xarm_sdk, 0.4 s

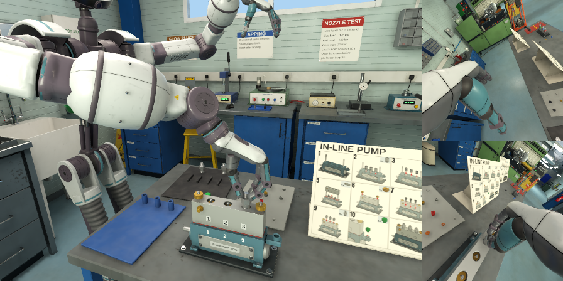R 737 -250 206, 1 -1 -100, 97 25 1, 8, tips 21 43 154, 33 72 155, 9 71 154. L 634 371 632, -1 0 -100, -96 -27 1, 119, tips 21 14 152, 30 -130 154, 6 -130 154. Base. Camera 873 -817 540, -36 88 -32, 93 37 -3
right.set_servo_cartesian([736.8, -250.0, 206.4, 179.5, 0.7, 104.7])
right.set_gripper_position(58)
right.move_thumb(20.6, 42.9, 153.6)
right.move_index(33.4, 72.1, 154.6)
right.move_middle(8.8, 70.7, 153.8)
left.set_servo_cartesian([634.4, 371.3, 631.9, 179.7, 0.1, -74.2])
left.set_gripper_position(850)
left.move_thumb(21.5, 13.6, 151.9)
left.move_index(29.9, -129.6, 153.6)
left.move_middle(5.8, -130.1, 154.5)
base.move(0.0, 0.0, 0.0)

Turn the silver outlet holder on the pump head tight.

right.set_servo_cartesian([739.3, -250.3, 204.1, 179.5, 0.6, 104.7])
right.set_gripper_position(0)
right.move_thumb(22.6, 46.2, 152.6)
right.move_index(33.8, 72.2, 154.6)
right.move_middle(9.2, 74.5, 155.7)
left.set_servo_cartesian([637.4, 370.6, 630.6, 179.6, 0.2, -74.2])
base.move(0.2, -0.1, 0.0)
